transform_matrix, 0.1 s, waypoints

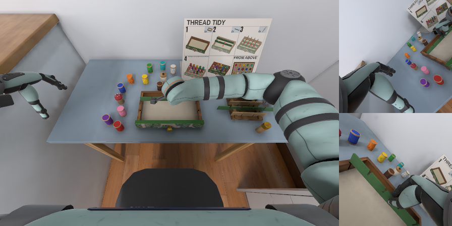R 497 1 70, 7 1 -100, 100 6 7, 0, tips 14 32 105, 18 44 106, 4 43 106. L 339 322 258, 0 0 -100, -100 0 0, 81, tips 13 10 103, 18 -89 104, 3 -89 105. Base. Head 0 52. Camera 132 1 532, 52 0 -86, 0 -100 0
right matrix: -0.062 0.995 0.073 0.497 0.998 0.061 0.015 0.001 0.010 0.074 -0.997 0.070; gripper: 0.000; thumb: 0.014 0.032 0.105; index: 0.018 0.044 0.106; middle: 0.004 0.043 0.106
left matrix: 0.000 -1.000 -0.002 0.339 -1.000 0.000 -0.002 0.322 0.002 0.002 -1.000 0.258; gripper: 0.081; thumb: 0.013 0.010 0.103; index: 0.018 -0.089 0.104; middle: 0.003 -0.089 0.105
base: 0.000 0.000 0.000
head: -0.001 0.901

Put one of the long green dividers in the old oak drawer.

right matrix: -0.059 0.996 0.073 0.497 0.998 0.059 0.012 0.001 0.007 0.073 -0.997 0.063; thumb: 0.014 0.042 0.102; index: 0.018 0.038 0.104; middle: 0.004 0.039 0.104
left matrix: 0.000 -1.000 -0.001 0.339 -1.000 0.000 -0.001 0.322 0.001 0.001 -1.000 0.258
head: 0.004 0.900
